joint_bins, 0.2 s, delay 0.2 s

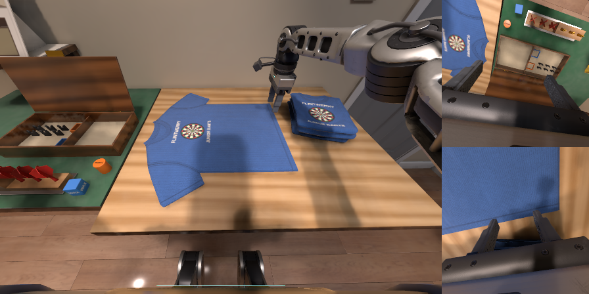R joints 100 11 -125 33 -57 81 -75, 623 -204 881, 0 0 -100, 100 1 0, 62. L joints -19 136 33 70 129 -107 11, 411 402 1185, 3 0 -100, -6 100 0, 110. Torso joints 331. Base. Head 0 49. Camera 118 0 1201, 66 0 -75, 0 -100 0

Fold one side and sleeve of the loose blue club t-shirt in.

128 128 128 128 128 128 128 143 149 114 104 144 125 141 132 255 128 128 128 128 128 128
